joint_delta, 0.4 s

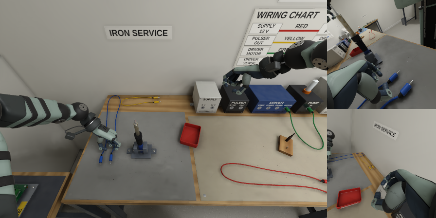R joints 146 48 39 86 32 -46 -46, 541 -235 255, -19 40 -90, 90 43 0, 12, tips 14 22 90, 15 57 92, 5 37 62, -9 33 55. L joints 125 27 3 91 -24 -59 -81, 431 224 24, -35 0 -94, -1 100 0, 12, tips 14 -22 91, 14 -56 92, 6 -37 63, -8 -34 56. Torso joints 636. Base. Head 0 45. Camera 136 0 570, 70 0 -71, 0 -100 0

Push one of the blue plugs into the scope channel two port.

R500500500500500500500501t500500501i500501500m500500500r500500500 L518461450563475570388501t500501500i500500500m500500500r500500500 B500500500
